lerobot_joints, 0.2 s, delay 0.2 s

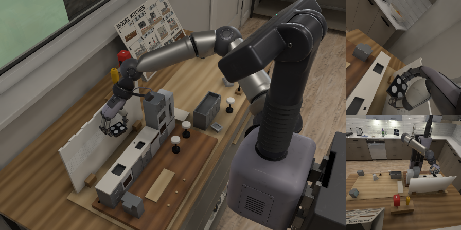R joints 121 37 53 90 -41 -44 -40, 537 -51 223, -1 -1 -100, 36 93 -1, 45, tips 13 10 104, 20 67 105, 5 68 105, -8 36 47. Torso joints 827. Base. Camera -7 504 993, 37 -62 -69, -88 -48 -4
{"j1.pos": 120.7, "j2.pos": 37.5, "j3.pos": 53.3, "j4.pos": 89.5, "j5.pos": -41.4, "j6.pos": -44.4, "j7.pos": -40.2, "grip.pos": 56, "thumb_x.pos": 12.6, "thumb_y.pos": 9.8, "thumb_z.pos": 104.5, "index_x.pos": 19.8, "index_y.pos": 67.5, "index_z.pos": 105.2, "middle_x.pos": 5.5, "middle_y.pos": 67.8, "middle_z.pos": 105.2, "ring_x.pos": -8.4, "ring_y.pos": 35.8, "ring_z.pos": 46.8, "t1.pos": 826.8, "forward.pos": 0.0, "left.pos": 0.0, "turn_left.pos": 0.0}

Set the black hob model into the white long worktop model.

{"j1.pos": 110.1, "j2.pos": 29.4, "j3.pos": 58.4, "j4.pos": 90.0, "j5.pos": -40.1, "j6.pos": -43.4, "j7.pos": -54.1, "grip.pos": 38, "thumb_x.pos": 13.5, "thumb_y.pos": 24.5, "thumb_z.pos": 102.5, "index_x.pos": 19.1, "index_y.pos": 59.1, "index_z.pos": 104.3, "middle_x.pos": 5.2, "middle_y.pos": 61.2, "middle_z.pos": 103.5, "ring_x.pos": -8.3, "ring_y.pos": 35.9, "ring_z.pos": 46.7, "t1.pos": 826.9, "forward.pos": -0.1, "left.pos": -0.1, "turn_left.pos": 0.0}
